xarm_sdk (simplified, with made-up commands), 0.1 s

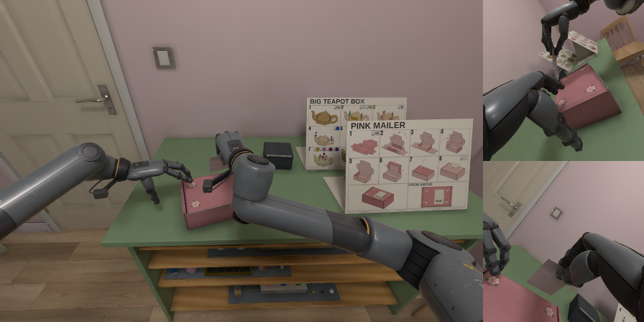R 632 40 1001, 64 19 -75, 72 21 67, 0, tips 16 38 123, 24 50 125, 6 51 125, -13 47 121. L 603 198 896, 12 -40 -91, -41 81 -41, 96, tips 16 13 122, 29 -106 123, 6 -107 124, -18 -107 122. Base. Camera 138 -2 1319, 82 -2 -57, -3 -100 0
right.set_servo_cartesian([632.4, 39.8, 1000.5, 138.3, 0.1, 106.5])
right.set_gripper_position(0)
right.move_thumb(16.4, 38.4, 123.4)
right.move_index(23.7, 50.0, 124.8)
right.move_middle(5.6, 51.2, 124.7)
right.move_ring(-12.6, 47.4, 121.2)
left.set_servo_cartesian([603.2, 198.5, 896.4, -155.6, -3.8, -155.1])
left.set_gripper_position(850)
left.move_thumb(16.4, 13.1, 121.8)
left.move_index(29.1, -106.4, 123.3)
left.move_middle(5.6, -106.9, 124.5)
left.move_ring(-18.0, -106.7, 121.5)
base.move(0.0, 0.0, 0.0)

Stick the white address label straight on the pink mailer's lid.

right.set_servo_cartesian([633.2, 39.1, 1000.4, 138.3, 0.0, 106.6])
right.move_thumb(18.5, 51.2, 118.9)
right.move_index(22.8, 42.1, 122.1)
right.move_middle(5.6, 47.1, 122.4)
right.move_ring(-13.0, 48.1, 120.8)
left.set_servo_cartesian([603.3, 198.3, 896.3, -155.6, -3.8, -155.1])
left.move_thumb(16.5, 13.1, 122.0)
left.move_index(29.0, -106.4, 123.7)
left.move_middle(5.6, -107.2, 124.5)
left.move_ring(-18.3, -107.0, 121.2)
